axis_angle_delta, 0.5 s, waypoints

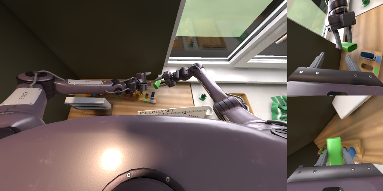R 529 -111 152, 9 73 -68, -48 -56 -67, 45. L 516 -40 224, 60 -56 -57, -72 -7 -69, 68. Base. Head 0 66. Camera 116 -1 849, 40 0 -92, 0 -100 0

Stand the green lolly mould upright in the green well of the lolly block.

right position: 2.5 1.7 2.3; rotation: 0.59 0.27 -0.76 21.8; gripper: 3.5
left position: 0.0 0.0 0.0
base: 0.0 0.0 0.0
